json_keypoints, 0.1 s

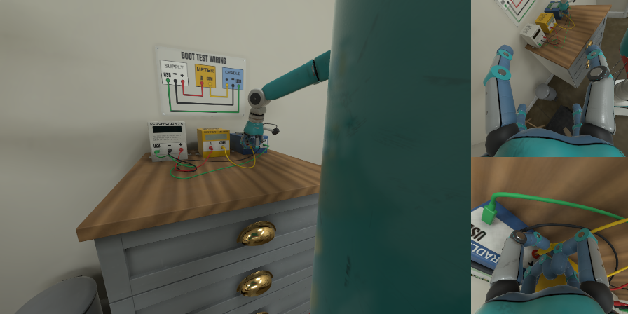R 430 -687 34, 26 -21 -94, 62 78 0, 5, tips 0 -8 111, 13 0 73, 0 10 111, 1 0 72. L 384 127 428, 26 -79 -55, -87 -45 23, 126, tips 0 73 123, 73 0 123, 0 -73 123, -73 0 123. Base. Head -58 13. Camera 126 -79 155, 52 -83 -23, -85 -53 0
{"right": {"points": [398.0, -661.2, 147.3, 422.0, -696.6, 34.5, 437.3, -677.2, 34.4], "thumb": [0.0, -8.4, 110.7], "index": [12.7, 0.0, 72.5], "middle": [0.0, 9.8, 110.7], "ring": [0.9, 0.0, 72.1]}, "left": {"points": [352.5, 222.3, 494.0, 320.9, 94.5, 444.8, 447.3, 159.7, 411.4], "thumb": [0.0, 72.7, 123.1], "index": [72.8, 0.0, 123.1], "middle": [0.0, -72.8, 123.1], "ring": [-72.8, 0.0, 123.1]}, "base": [0.0, 0.0, 0.000], "head": [-1.011, 0.230]}

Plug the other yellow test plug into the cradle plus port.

{"right": {"points": [392.0, -657.3, 144.5, 424.5, -696.7, 35.4, 436.9, -681.0, 35.3], "thumb": [0.0, 1.9, 102.6], "index": [75.1, 0.0, 122.3], "middle": [0.0, -6.5, 97.7], "ring": [8.2, 0.0, 69.0]}, "left": {"points": [352.9, 222.1, 493.9, 321.2, 94.4, 444.7, 447.7, 159.5, 411.3]}, "head": [-1.010, 0.230]}
